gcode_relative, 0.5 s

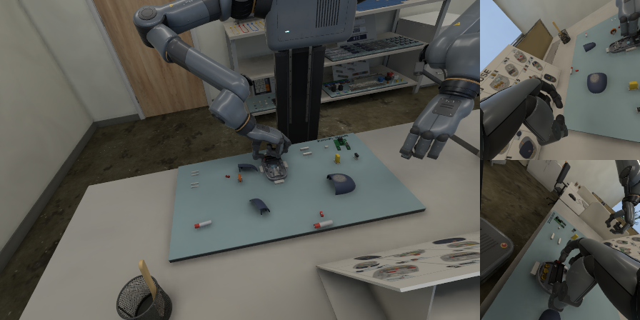R 423 -161 790, 5 5 -100, -2 100 5, 27, tips 17 17 108, 27 76 109, 6 44 65, -13 41 58. L 560 160 876, 0 0 -100, -70 71 0, 4, tips 18 -32 108, 25 -61 109, 6 -43 74, -13 -40 67. Base. Camera 992 -180 1259, -77 -11 -63, -3 99 -14

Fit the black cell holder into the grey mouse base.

T1 G91 G1 X-0.7 Y-0.6 Z-9.1 A1.3 B-1.9 C0.0 S11.6
T2 G91 G1 X0.0 Y0.0 Z0.0 A0.0 B0.0 C0.0 S4.3
